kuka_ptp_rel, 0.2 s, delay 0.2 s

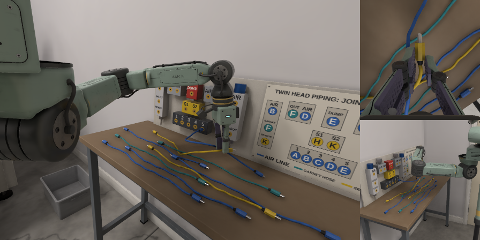R joints -41 96 77 113 -95 -90 -29, 688 -150 108, 14 -13 -98, -69 -73 0, 14. Torso joints 619. Base. Camera 166 -353 353, 76 58 -29, 63 -77 8

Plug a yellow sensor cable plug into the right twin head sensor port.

PTP_REL {A1 -0.16, A2 2.11, A3 0.59, A4 -2.17, A5 -0.24, A6 -0.75, A7 -11.36}
GRIP(0.0)
